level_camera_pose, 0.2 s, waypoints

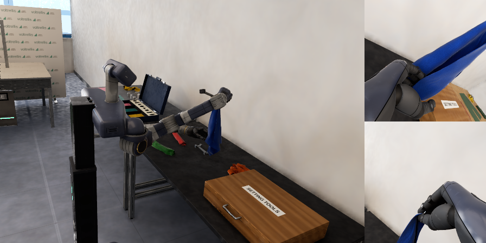R 256 458 1629, 4 65 76, 45 -69 57, 0, tips 14 40 125, 21 51 126, 4 48 126, -13 47 121, -28 48 110. L 200 709 1642, 43 9 -90, -90 0 -44, 31, tips 15 -24 124, 21 -70 125, 4 -70 126, -13 -70 121, -27 -72 109. Base. Camera 1799, 3 35 94, 100 -8 0
R564614657504565576545431557000t500500500i500500500m500500500r500500500l500500500 L550677661543509410410500456031t500500500i500500500m500500500r500500500l500500500 B500500500

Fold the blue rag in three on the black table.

Rt503523490i498486494m501493496
